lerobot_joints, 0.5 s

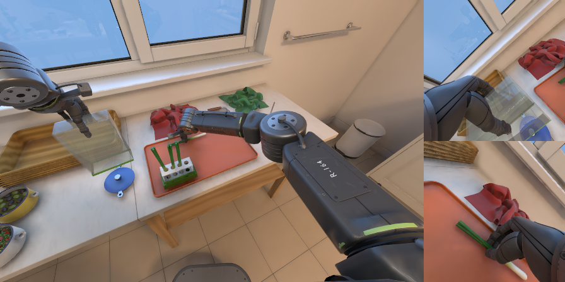R joints 83 -1 -106 57 63 -46 53, 629 99 18, 0 0 -100, 92 38 0, 6, tips 13 29 105, 20 48 106, 6 48 105, -8 33 52, -17 33 48. L joints 152 67 -138 125 77 -78 78, 466 319 256, 0 0 -100, -90 -43 0, 52, tips 13 -2 105, 18 -66 105, 4 -67 105, -10 -66 102, -23 -66 91. Torso joints 703. Base. Head -3 47. Camera 134 -2 533, 68 -3 -73, -5 -100 0
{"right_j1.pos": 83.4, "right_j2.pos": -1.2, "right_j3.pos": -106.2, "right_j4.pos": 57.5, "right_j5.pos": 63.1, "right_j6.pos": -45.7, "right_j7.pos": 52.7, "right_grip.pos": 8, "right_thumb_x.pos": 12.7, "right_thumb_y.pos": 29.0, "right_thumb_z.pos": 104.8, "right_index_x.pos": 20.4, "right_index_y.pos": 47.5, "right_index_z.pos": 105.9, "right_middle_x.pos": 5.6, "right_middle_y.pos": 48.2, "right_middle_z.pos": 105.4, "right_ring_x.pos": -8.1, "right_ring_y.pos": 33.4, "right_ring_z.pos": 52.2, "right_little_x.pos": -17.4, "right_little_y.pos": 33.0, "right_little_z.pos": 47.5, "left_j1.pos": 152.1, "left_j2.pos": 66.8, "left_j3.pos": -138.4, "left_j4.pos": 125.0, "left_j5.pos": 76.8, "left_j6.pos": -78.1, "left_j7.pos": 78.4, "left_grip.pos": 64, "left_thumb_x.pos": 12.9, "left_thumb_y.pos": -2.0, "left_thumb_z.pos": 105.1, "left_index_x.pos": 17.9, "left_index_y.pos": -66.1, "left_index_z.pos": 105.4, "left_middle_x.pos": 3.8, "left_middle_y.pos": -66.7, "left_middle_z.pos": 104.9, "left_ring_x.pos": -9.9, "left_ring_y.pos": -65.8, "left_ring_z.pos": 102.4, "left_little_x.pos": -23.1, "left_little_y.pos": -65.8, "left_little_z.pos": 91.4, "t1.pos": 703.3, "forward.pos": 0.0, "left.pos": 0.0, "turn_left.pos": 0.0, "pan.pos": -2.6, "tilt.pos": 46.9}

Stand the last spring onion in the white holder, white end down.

{"right_j1.pos": 85.4, "right_j2.pos": 18.0, "right_j3.pos": -95.7, "right_j4.pos": 80.7, "right_j5.pos": 73.4, "right_j6.pos": -38.8, "right_j7.pos": 56.5, "right_grip.pos": 0, "right_thumb_x.pos": 13.8, "right_thumb_y.pos": 39.8, "right_thumb_z.pos": 101.5, "right_index_x.pos": 19.2, "right_index_y.pos": 41.4, "right_index_z.pos": 103.9, "right_middle_x.pos": 5.2, "right_middle_y.pos": 42.9, "right_middle_z.pos": 103.3, "right_ring_x.pos": -8.1, "right_ring_y.pos": 33.3, "right_ring_z.pos": 48.6, "right_little_x.pos": -17.7, "right_little_y.pos": 33.1, "right_little_z.pos": 43.9, "left_j1.pos": 152.2, "left_j2.pos": 66.9, "left_j3.pos": -138.5, "left_j4.pos": 125.2, "left_j5.pos": 76.7, "left_j6.pos": -78.2, "left_j7.pos": 78.5, "left_grip.pos": 46, "left_thumb_x.pos": 11.7, "left_thumb_y.pos": -14.0, "left_thumb_z.pos": 105.4, "left_index_x.pos": 17.7, "left_index_y.pos": -59.5, "left_index_z.pos": 104.5, "left_middle_x.pos": 4.0, "left_middle_y.pos": -64.7, "left_middle_z.pos": 104.4, "left_ring_x.pos": -10.1, "left_ring_y.pos": -62.6, "left_ring_z.pos": 101.5, "left_little_x.pos": -22.9, "left_little_y.pos": -64.6, "left_little_z.pos": 91.5, "t1.pos": 704.3, "forward.pos": 0.0, "left.pos": -0.1, "turn_left.pos": 0.0, "pan.pos": -2.6, "tilt.pos": 46.9}
